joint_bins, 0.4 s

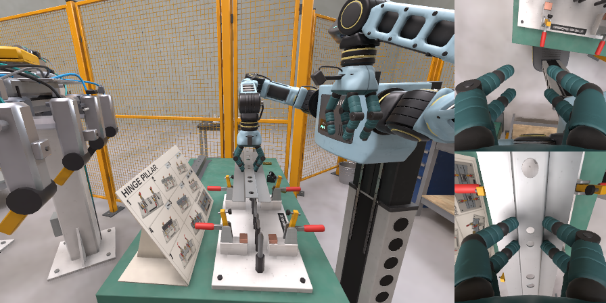R joints 109 23 -106 107 -75 78 90, 403 -31 217, 0 -1 -100, -99 17 0, 27, tips 19 -21 130, 19 22 130, -19 22 130, -19 -22 130. L joints 118 75 -68 139 -46 113 -17, 242 238 391, 0 0 -100, -4 -100 0, 41, tips 19 29 131, 19 -28 131, -19 -28 131, -19 28 131. Torso joints 751. Base. Camera 555 658 487, -10 -95 -29, -99 11 -2

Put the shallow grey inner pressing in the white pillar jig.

108 95 118 106 112 112 141 29 128 128 128 128 128 128 128 128 128 128 128 128 128 127 128 128 128 128 129 94 128 128 128 128 128 128 128 128 128 128 128 128 128 128 128 128
